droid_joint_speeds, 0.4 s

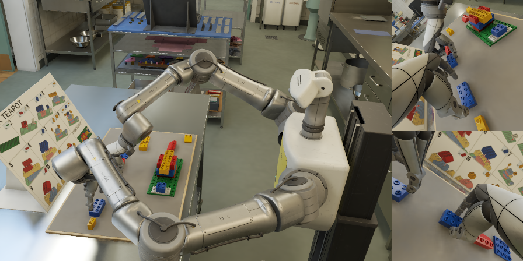R joints 114 31 -110 75 -90 50 -109, 714 34 878, 0 0 -100, 100 3 0, 15, tips 15 28 134, 17 70 135, 7 47 78, -11 43 70. L joints 76 55 -54 85 113 -76 -42, 698 187 905, 0 0 -100, -7 100 0, 46, tips 12 -8 134, 17 -94 135, 7 -47 80, -11 -43 71. Torso joints 548. Base. Camera 242 1046 1702, 14 -85 -50, -98 -18 3

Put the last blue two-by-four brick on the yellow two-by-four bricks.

[0.32, -0.05, -0.06, 0.01, 0.21, 0.64, 0.73, 0.99, 0.001, 0.011, -0.006, 0.002, -0.011, -0.005, 0.000, 0.000, -0.006, 0.000, 0.000, -0.006, 0.00, 0.00, 0.00, 0.00, 0.00, 0.00, 0.00, 0.55, 0.000, 0.000, 0.000, 0.000, 0.000, 0.000, 0.000, 0.000, 0.000, 0.000, 0.000, 0.000, 0.000, 0.000, 0.000, 0.000]
